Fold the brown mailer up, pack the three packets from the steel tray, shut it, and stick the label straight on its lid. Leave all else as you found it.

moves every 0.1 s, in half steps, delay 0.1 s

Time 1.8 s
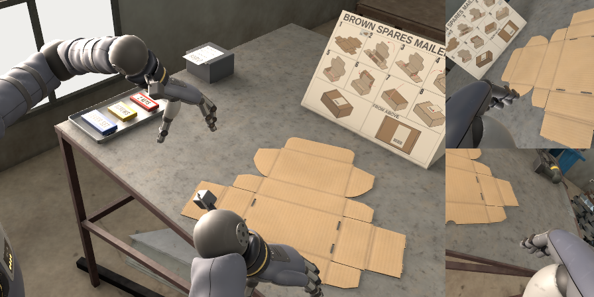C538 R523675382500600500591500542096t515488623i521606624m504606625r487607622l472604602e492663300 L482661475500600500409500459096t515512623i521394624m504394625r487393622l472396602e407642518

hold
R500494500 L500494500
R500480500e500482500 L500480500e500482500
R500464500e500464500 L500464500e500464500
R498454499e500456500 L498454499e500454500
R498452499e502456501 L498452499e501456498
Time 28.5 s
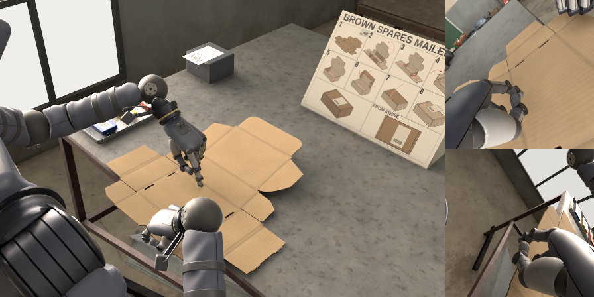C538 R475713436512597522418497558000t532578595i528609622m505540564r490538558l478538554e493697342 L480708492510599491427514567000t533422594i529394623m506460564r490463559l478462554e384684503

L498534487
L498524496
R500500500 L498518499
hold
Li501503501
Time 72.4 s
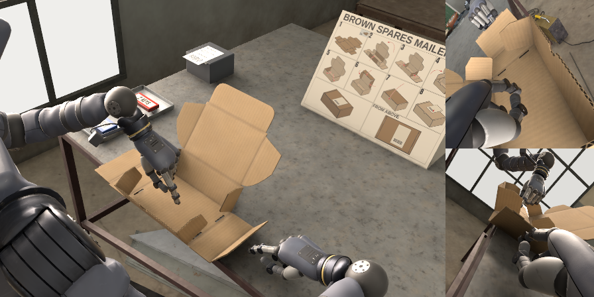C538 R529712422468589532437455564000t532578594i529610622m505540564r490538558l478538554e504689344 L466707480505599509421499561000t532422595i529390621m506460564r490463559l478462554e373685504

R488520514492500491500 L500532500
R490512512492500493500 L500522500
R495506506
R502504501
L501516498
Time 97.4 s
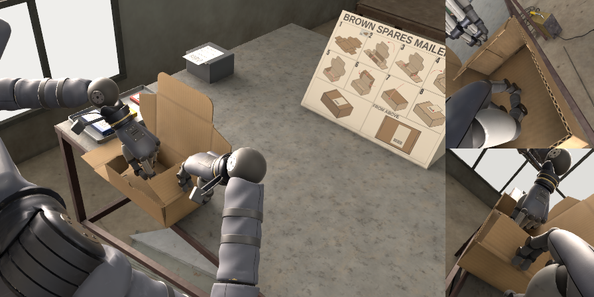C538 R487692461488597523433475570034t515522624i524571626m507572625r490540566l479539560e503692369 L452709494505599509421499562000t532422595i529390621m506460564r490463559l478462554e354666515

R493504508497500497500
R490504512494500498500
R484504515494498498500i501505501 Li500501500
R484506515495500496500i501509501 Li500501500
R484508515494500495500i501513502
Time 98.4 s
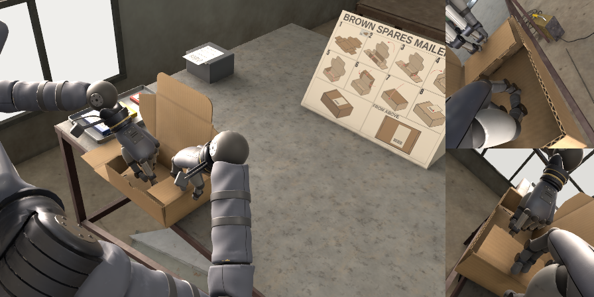C538 R483693465498599514432489572024t515522624i522555620m506568624r490540566l479539560e504689377 L452709494508599508422501562000t532422595i528391622m506460564r490463559l478462554e353666515

Ri503536506m500507503 Li501500500
Ri504539505
Ri504542505m501506502
Ri504543504
Ri504545504
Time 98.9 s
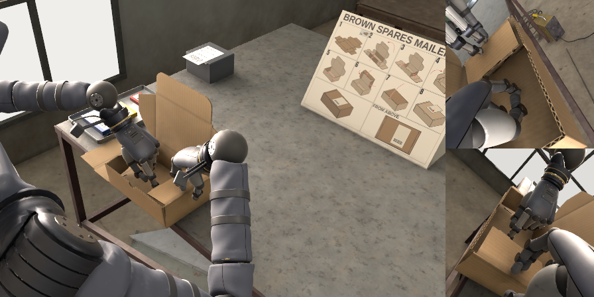C538 R483693464498599513432489572028t515522624i522556620m506574626r490540566l479539560e504689377 L452709494508599508421501562000t532422595i528391622m506460564r490463559l478462554e353666515

R495518509500500503500i504545503m500501500 Li502499500
R495510509503500505500
R496504507503500505500i502521500m500499500
R503490500505500504500i499482501m500499500
R504492498i498474502m500499500 Li500502501
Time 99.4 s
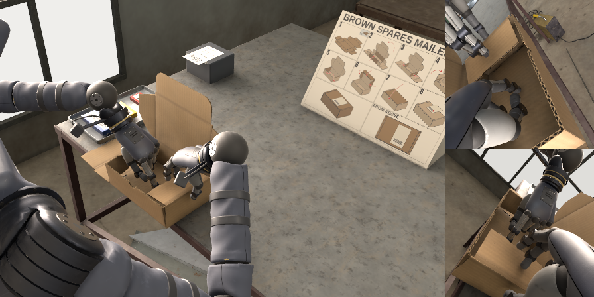C538 R482693466495599515432486571049t515522624i526598624m506574626r490540566l479539560e503690377 L452710494508599507421502562000t532422595i530388621m506460564r490463559l478462554e353666515

R503498500i498478500m500498500 L500514497
Rm500498500 L500514497
Ri499494499 Li500503501
Ri500496499 Li500504501
Ri500497500 L497512500
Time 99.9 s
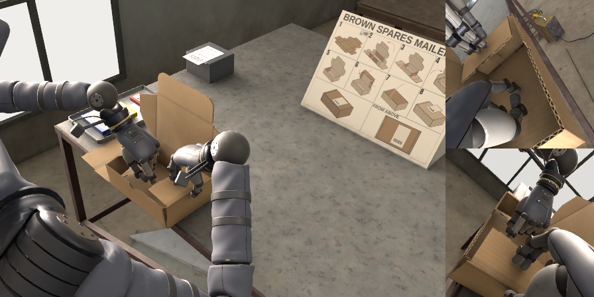C538 R482692465494599516432485571035t515522624i524572625m506572626r490540566l479539560e503690376 L452710494507599507421501562000t532422595i529387621m506460564r490463559l478462554e354666515

Ri500497500 Li500504501
Li500505502
Li500506502
R500508500498500499500i500499500
R499514502497500497500 Li500507503
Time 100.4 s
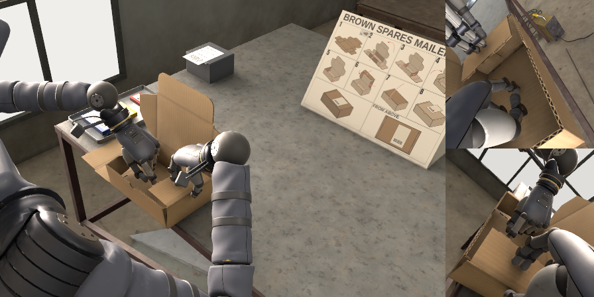C538 R482692465494599516432485572034t515522624i524571625m506572626r490540566l479539560e503690376 L452710494507599508421501562000t532422595i529387620m506460564r490463559l478462554e354666515

R497518503495500496500
R499522504494500495500
R500518503 Li500509503
R499510502497500497500i500502501
R500506500 Li500510503
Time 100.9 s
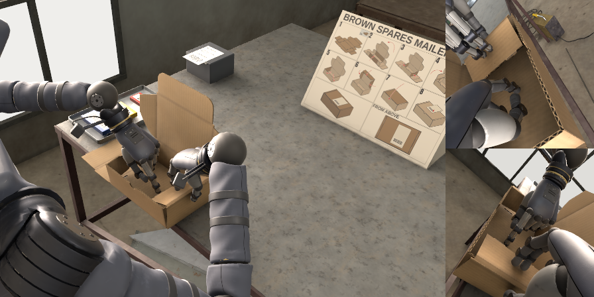C538 R482695466497599513432489572033t515522624i524569625m506572626r490540566l479539560e503690377 L452710494507599508421501562000t532422595i529387620m506460564r490463559l478462554e354666515

Ri500502501
R502504501m500499499 Li500510504
R502506501498500499500
R502518501494500495500 Li500511504
R502528501489500491500
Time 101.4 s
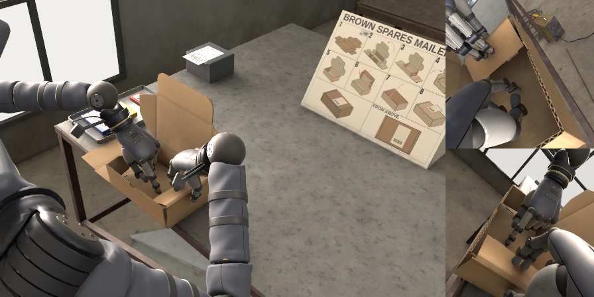C538 R482696466499599512431491572034t515522624i524572626m506572625r490540566l479539560e503690377 L453710494508599507421501562000t532422595i529388621m506460564r490463559l478462554e354666515

R502532501488500490500
R503528503491500492500i500500499
R503518503495500496500m500499501 Li500512503
R503508500
Ri500499500 Li499512504
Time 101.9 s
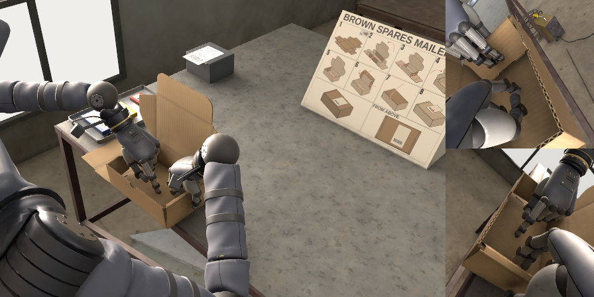C538 R482702466505600505431500572035t515522624i524572625m506572625r490540566l479539560e503689378 L453710494508599507421501562000t532422595i529389621m506460564r490463559l478462554e354667515

Li499513504
hold
Rt500504500i500501500
hold
R503500500t500504500 Li500513504
Rt500504500 Li500514504
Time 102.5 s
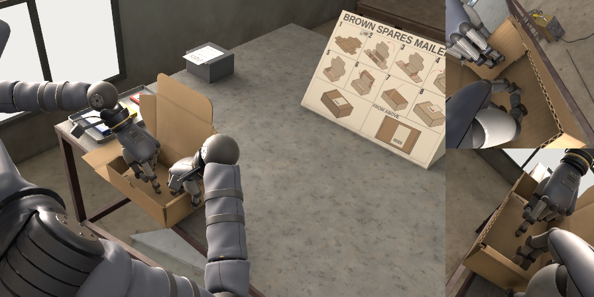C538 R482702465505600505431500572032t515526624i524573625m506572626r490540566l479539560e503689378 L453710493508599507421501562000t532422595i529389621m506460564r490463559l478462554e354667515

R503500500
R503500500t500503500
R503498500t500503500 Li499514504
R503498500t500503500
R504500498t500503500m500498499 Li499515504
R504500498t500503500
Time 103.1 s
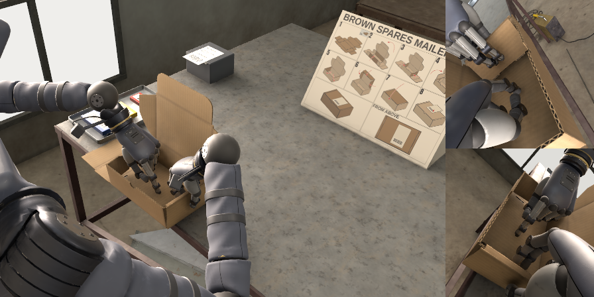C538 R482701465505600505431500572028t515531624i524574625m506574626r490540566l479539560e503689378 L453710494508599507421502562000t532422595i529389621m506460564r490463559l478462554e354667515

Li499515505
R503498500t499503500i500499500m500498499
hold
R503498500t500503500
Rt501505498i499496499m500495498
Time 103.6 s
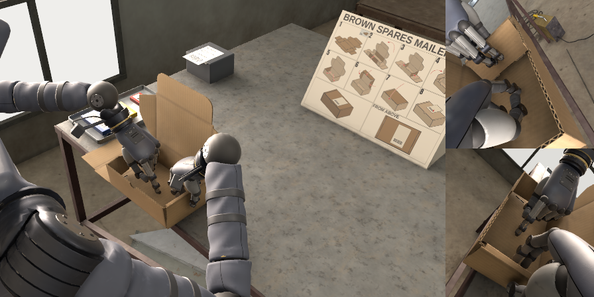C538 R483701465505600505431500572026t515534624i524575626m507575626r490540566l479539560e504689378 L453710493508599507421502562000t532422595i529390622m506460564r490463559l478462554e354667515

Rt502518493i499488498m499488497r500500498l500500498
R503504500t504530486i498482496m499482494r500500497 Li499514504
R500508500t504532483i498482495m499482493l501500497
R499512502t504530484i498485495m499485494r500500497
R499516502r500500497l501501497 Li500513503
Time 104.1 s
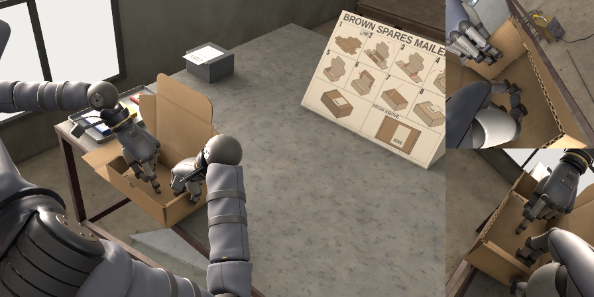C538 R483701464505600505431500572013t515540622i523568624m506568624r491540563l479539557e504689377 L453709493508599507421502562000t532422595i529390622m506460564r490463559l478462554e354666515

R499516502i499486496m500486495
Rr500500497l500500498 L496516505
Rl500500498
Rr499500497l500500498
hold
R499512502
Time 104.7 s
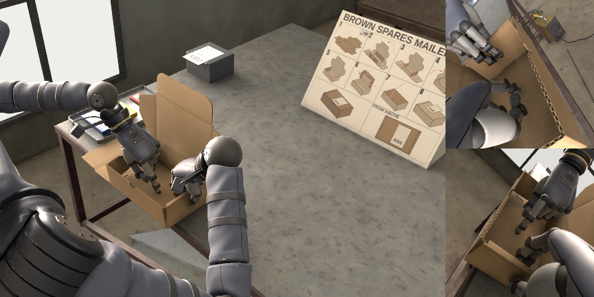C538 R483702464505600506431499573013t515540622i523568624m506568624r490540558l479540553e504689377 L453709493508599507421502562000t532422595i529391621m506460564r490463559l478462554e354667515

R497502503r500501499l500501499
R497496503
R497492503498500499500
R497492503t503529484r500501499l500501499
R497492503t503529484i498487496m499487495 Li499512503
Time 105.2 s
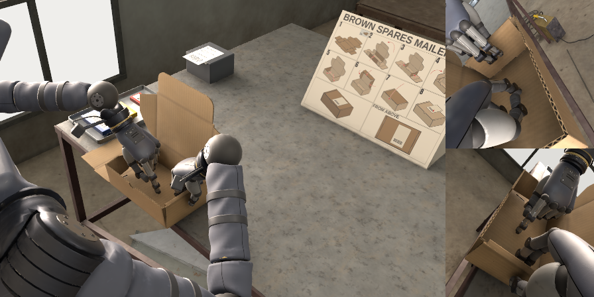C538 R484701464505600504431501573005t516544621i523564624m507564623r490541557l478541552e504689377 L453709494508599507421502562000t532422595i529392622m506460564r490463559l478462554e353667515

hold
Rt503526486i499488496m499488496r500502499 Li499510503
R497496503
R497502503
R497508503t503528485i498487496m499487495 Li499509503
R497516503 Li499508502
R497518503
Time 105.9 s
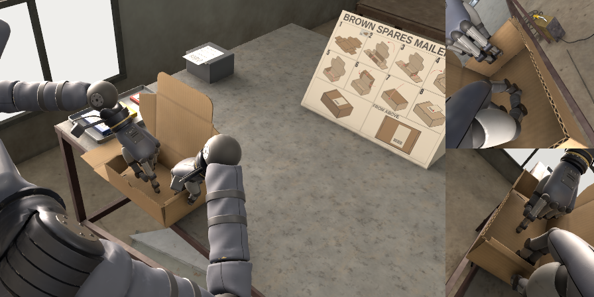C538 R483701464505600505431500573003t515544622i523562624m506563624r490543556l478542551e504689377 L453709493508599507421502562000t532422595i528393622m506460564r490463559l478462554e353666515

Li500507502
hold
hold
R499514504t502515494i500494499m500494498
R496514507t500501500i500500501m500499500 Li501506502
Rt500499500i500502500m500501500
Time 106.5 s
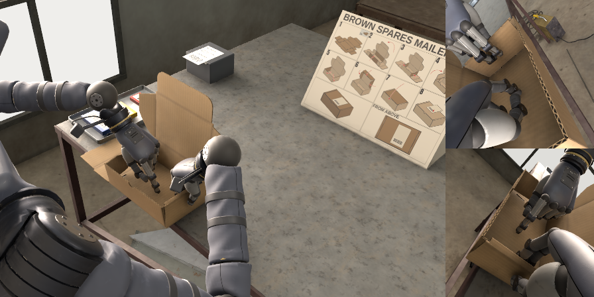C538 R483702464505600505431500573005t514542623i523562624m505563624r490543556l478542551e504689377 L453709493508599507421502562000t532422595i528392622m506460564r490463559l478462554e353666515

R498512506t500499499i500503499m500503500 Li501505502
hold
R499506502i500499500m500501500
R499512502i500497500m500497500 Li500505502
R500520500t500504499i500495500m500496500
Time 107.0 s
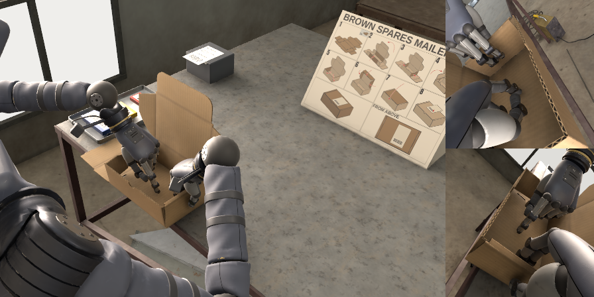C538 R483703465506600505431500573011t514538623i523563624m505565624r490543555l478542551e503690377 L452709494508599507421502562000t532422595i529391622m506460564r490463559l478462554e353666515

R500526500
R500530500t500506499
R501530498t501507498r500499502 Li501505501
hold
Rt501509497
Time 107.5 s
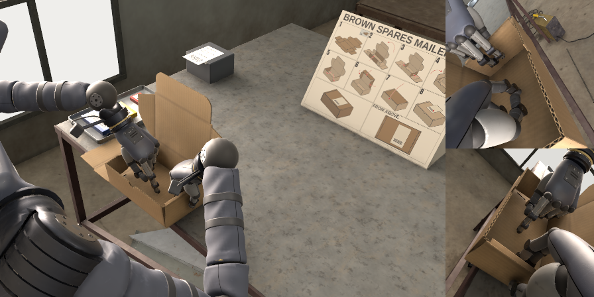C538 R483704466506600507431500572008t514537623i523560623m505561624r490543554l478542551e503690377 L452709494508599507421502562000t532422595i528391621m506460564r490463559l478462554e353666515

Rt501509497
Rt501510497r500499503
Rt501510496
Rt501509496i500502500m500502500 Li501504502
R501516498t501490499i500513501m500512501r500499506l500499504e492508501
R501506498t501482500i501517501m501515501r500496509l500499503
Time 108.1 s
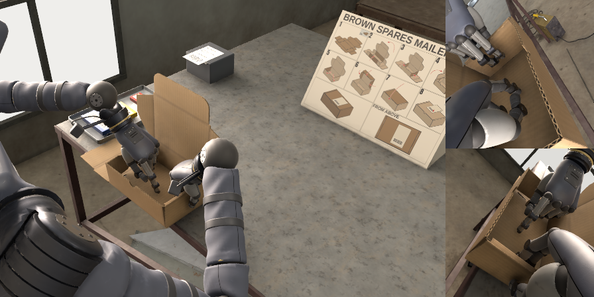C538 R483704465507600507431500572009t514538623i523561623m505563624r490543555l478542551e503690377 L452709494508599507421502562000t532422595i528391622m506460564r490463559l478462554e353666515

R501496498t502478501i501514501r499499511l501498506
R503490500t501485502i501507501m501506501r499499509l501499503 Li501504501
R503492500t500493502r499500509l500500503
Rr500500502l500500502
Rm500501500r500500499l500499502
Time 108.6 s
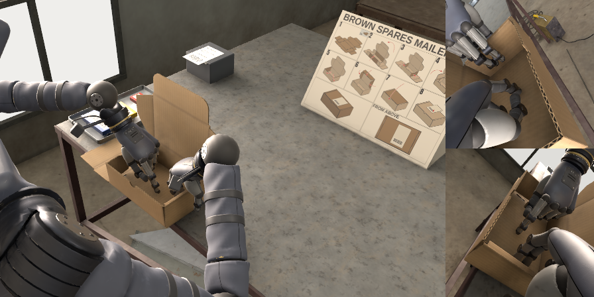C538 R483702465505600505431500573047t515516624i524578625m506577625r489540569l478540557e503690378 L452709494508599507421502562000t532422595i529391621m506460564r490463559l478462554e353666515

Rl501499502
Rr500500498
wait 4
R502502501
Li500503502
hold
R502502501
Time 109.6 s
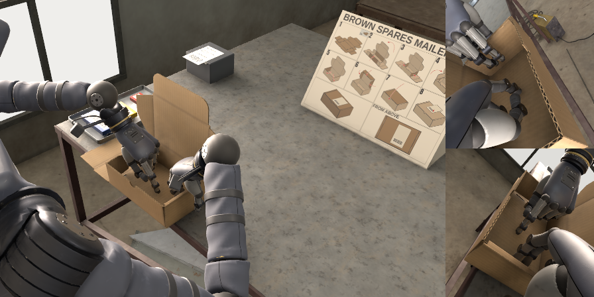C538 R483702465505600505431500573047t515516625i524578625m506578625r490540567l479539559e503690378 L452709494508599507421502562000t532422595i529390622m506460564r490463559l478462554e353666515

hold
L498512499i500504501
L497492500
R503500500 L497468503
R507500495 L495444506503500503500i500502500
R509502489 L489430506498500499500i500497499
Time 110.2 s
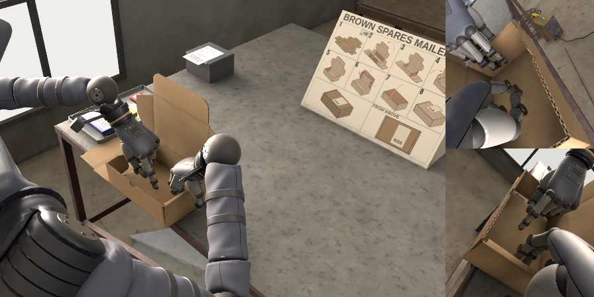C538 R484702465505600504431500573047t515516625i524578625m506578625r490540567l479539559e503689378 L452703495506599508422499562000t532422595i529394623m506460564r490463559l478462554e354664516

R512502486 L487422509498500496500
R512502489 L483424514495500493500i500497499
R509504492 L462454528491498492500
R507504492 L441488544489496488500
R508504491r501500499 L431506549486496485500
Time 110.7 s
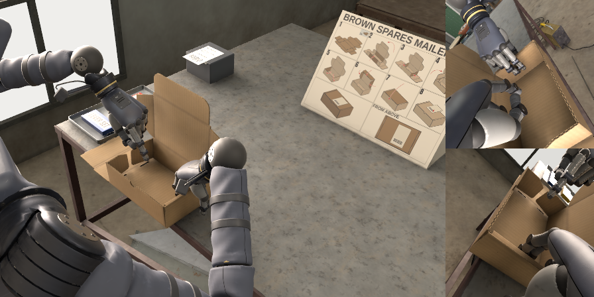C538 R486702462505600505431500572047t515516625i524578625m506578625r490540567l479539559e504689375 L443689501513599503421509560000t532422595i529391622m506460564r490463559l478462554e342656516

R512504486 L432514545487494484500
R520504477 L439522534489490482500
R529504470 L442528524490488481500
R533504465 L445534518491486479500
R536504462 L450534515494486479500
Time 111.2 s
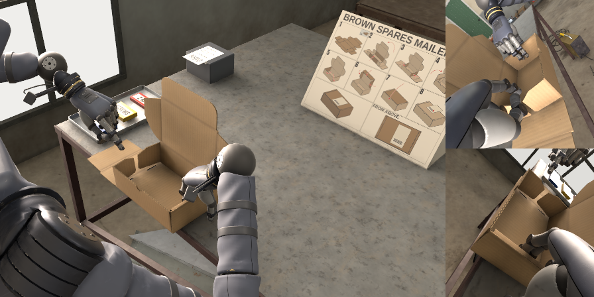C538 R492702456505600505431500573047t515516625i524578625m506578625r491540566l479539559e506688368 L427694509531595494419529551000t532422595i529391622m506460564r490463559l478462554e319643507

R534504463r499500500 L471522509
R532504467 L492508503500498497500
R525504474 L500502500
R516504485m500499500
R498502499
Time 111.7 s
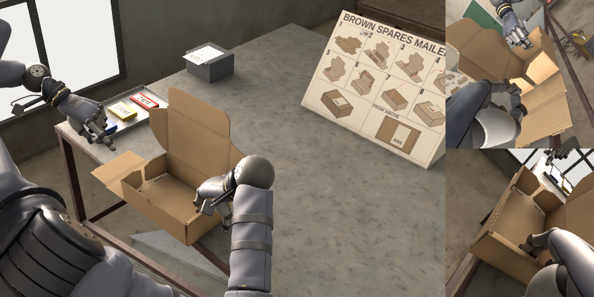C538 R499702449505600505431500573047t515516625i524578625m506579625r490540566l479539560e508687361 L423697510536593495419534547000t532422595i529391622m506460564r490463559l478462554e316638505

R489500509
R489500509
hold
hold
hold
hold
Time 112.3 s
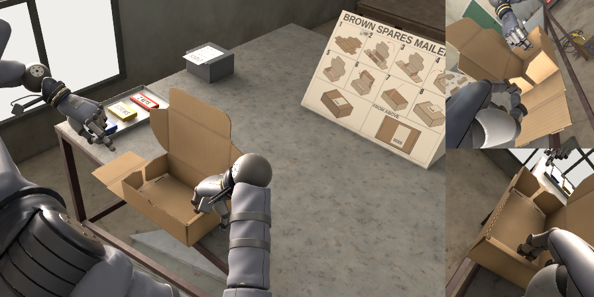C538 R497702450505600504431500573047t515516625i524578625m506578625r490540566l479539560e508687362 L423697510536593495419534548000t532422595i529391622m506460564r490463559l478462554e316638505

hold
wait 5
Le498512496
Le497520495
Le495522493
Le495522493
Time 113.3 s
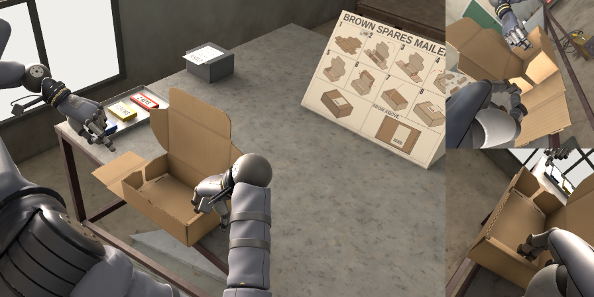C538 R497702450505600504431500573047t515516625i524578625m506578625r490540566l479539560e508687362 L423697510536593495419534548000t532422595i529391622m506460564r490463559l478462554e315641504

R500498500 Le497528492
Le496536489
Le497548485
Le499552483
Le501558480
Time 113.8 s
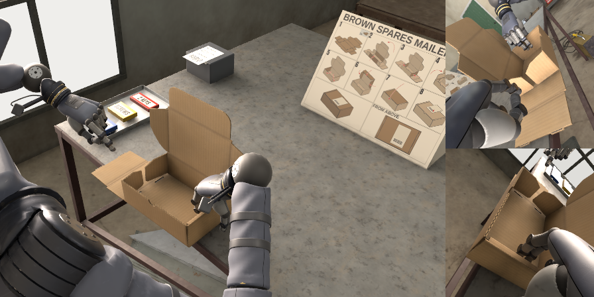C538 R497702450505600505431500573047t515516625i524578625m506578625r490540566l479539560e508687362 L423697510536593495419534548000t532422595i529391622m506460564r490463559l478462554e314652501

Le504564477
Le511568475
Rt500501500i500499500m500499500 Le515570473
R497484503500498500500t500502500 L484514494500494494500e498574448
R491460508500494500500t500511498i499495499m500495499r500500499l500500499 L455534488499486486500e468566409
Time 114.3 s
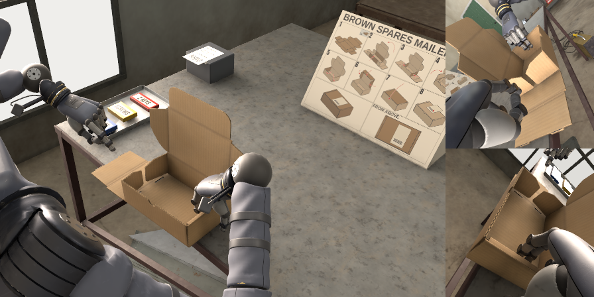C538 R497701450505600504431500572046t515516625i524577625m506577625r490540566l479539560e508687363 L422698510538592495419536546000t532422595i529391622m506460564r490463559l478462554e316671492

R484444513500492500500t500504500i500498500m500498500r501500500l500501500 L435548483500480482500
R479442519t501514497i499492499m500493498r500500498l500500498 L432552484500480482500
R468456528500498500500t500498500i500499500m500499500r500500501l500500501 L441552486500480484500
R458478540t500505499i500497500m500497500r499500500l501500500 L451548489502482486500
R451504542t499493501i501502500m500502501r500500501l500500501 L461546490505484488500
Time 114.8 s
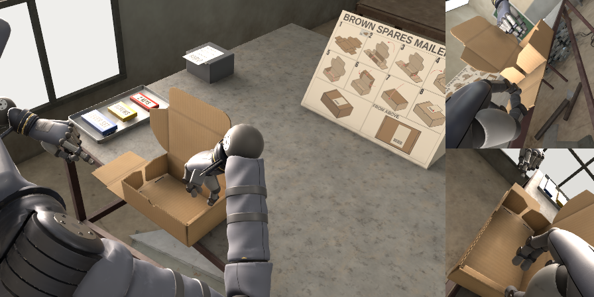C538 R489689457505600505428500569032t516525623i523572625m506572625r490540566l479539559e510683375 L406711506553585504419549531000t532422595i529391622m506460564r490463559l478462554e307683460

R457528534i501501501 L467544492506484490500
R468550522e472530508 L478532494504488493500
R479566509 L491514498
R487562502
R496546499
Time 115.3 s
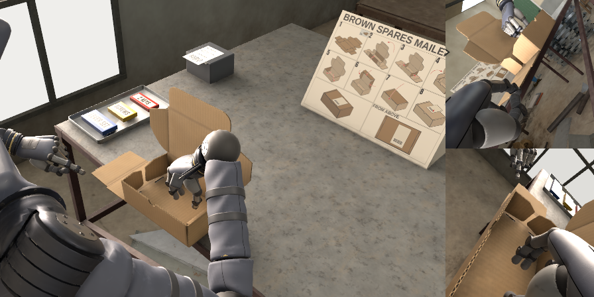C538 R481701462505600504428500569037t515521624i524573626m506573625r490540566l478539559e504689376 L401718506557582511419553526000t532422595i529391622m506460564r490463559l478462554e307687448

R498530499
R500526500
R501526498
R501524498
R500518500
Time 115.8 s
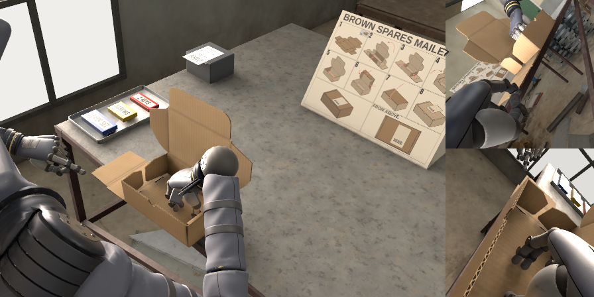C538 R481708462505600506428499569037t515521624i524572625m506573625r490540566l478539559e502691374 L401718506557582511419553526000t532422595i529391622m506460564r490463559l478462554e307686448

R501518498
Ri500502500 L502502501
Ri500503500
hold
Rt501500501i500503501
hold
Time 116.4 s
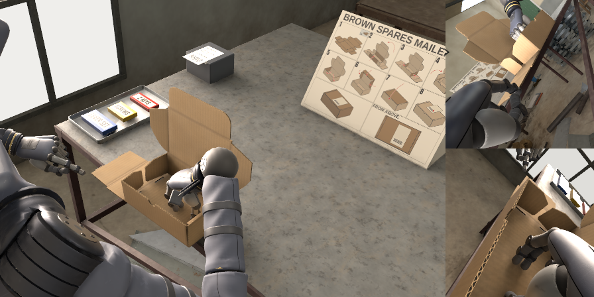C538 R481708462505600506428500569036t515521624i524572625m506573625r490540566l478539559e502692374 L401718506557582511419553526000t532422595i529391622m506460564r490463559l478462554e307687448

Rt501504500i500500501m500498500r500500499l501500499 L503500503
Rt501507499i500498500m500496499r500500497l501500497
Rt501505499m500497499 L503500503
Rt501504500i500499500m500499500r500500497
Rt500501500m500501500r500501498l500501498
Ri500500501l500501499 L504502501
Rt500499500m500502500r500501500 L518514500
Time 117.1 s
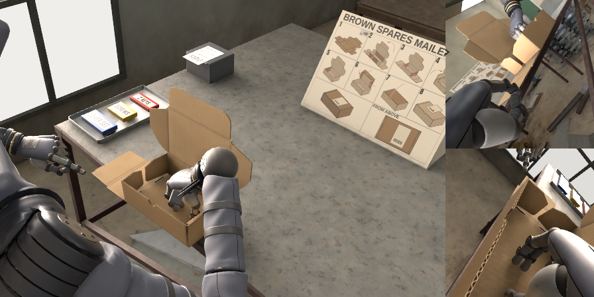C538 R481708462505600506428499569033t515523624i524572625m506571624r490541562l479540556e502692374 L402718506557582511419553526000t532422595i529391622m506460564r490463559l478462554e308687449

Ri500501500r500500501l500500501 L530524499
Rm500501501r500500502l500499502 L527522499
L516512500
Rt500499501i500501501 L513492503497506500500
Rr500500501 L515476507493512502500
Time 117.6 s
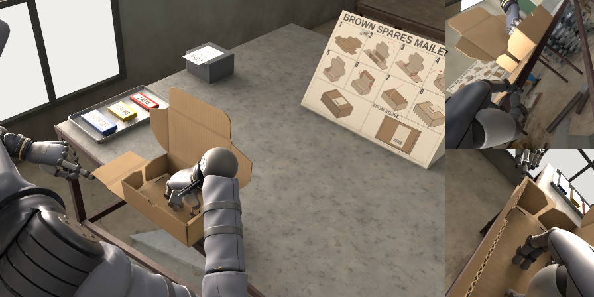C538 R481708462505600506428500569034t515523624i524572624m506572625r490541563l478539557e502692374 L407721506557582509420553527000t532422595i529391622m506460564r490463559l478462554e311689452

Rl501500501 L515474510493516505500
L515478507492520506500
L515480507492522506500i499498499
L516480509492522506500
L518478507491522508500i499497499e513480567
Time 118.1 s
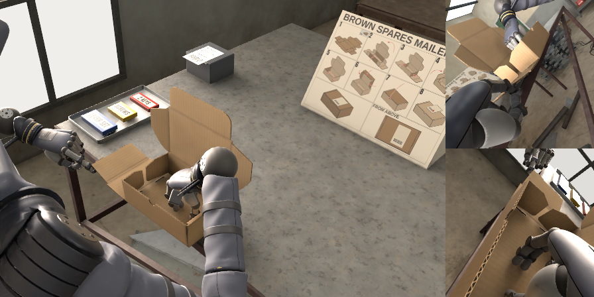C538 R481708463505600506428500570034t515523624i523571625m506572625r490541564l479539558e502691374 L410715507553584493423552538000t532422595i529391622m506460564r490463559l478462554e313686468

L519478509491522508500e516478567
Rr500500501 L518478510492522506500
L519476509493520508500i499498499
L522474506493520508500
L526474504492518506500
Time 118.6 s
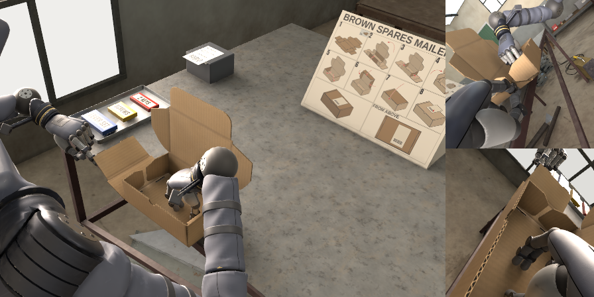C538 R481708463505600506428500570034t515523624i523571625m506572625r490541565l479539558e502691374 L415708508544587477429550550000t532422595i528390621m506460564r490463559l478462554e319681484

L527472502493518505500
L530470499493516505500
L543458490495510503500i500499500
L560448480499504502500
L573448471503500503500i501499500
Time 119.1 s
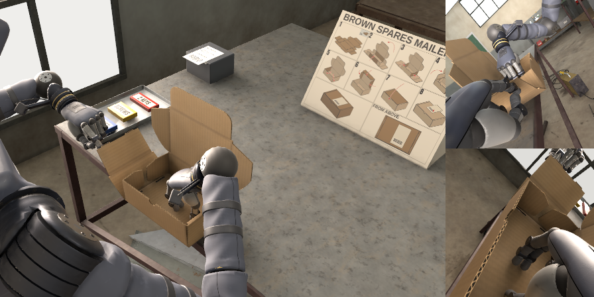C538 R481708463505600506428500570034t515523624i523571625m506572625r490541565l479539558e502691374 L425698506538587468433550556000t532422595i528390621m506460564r490463559l478462554e329680495

L578458465506500505500
L575472462508500509500
L570482465509498511500
L556488472509498511500
L544492477506498508500i500498499
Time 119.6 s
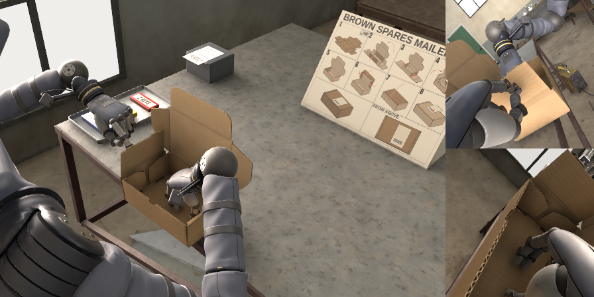C538 R481708463505600506428500570034t515523624i523571625m506572625r490541565l479539558e502691374 L443691497530592475429539559000t532422595i529390621m506460564r490463559l478462554e344681503

L537504482505500507500i499498499
L532512485506500505500i499498499
L521512491
L508506497i499499499
hold
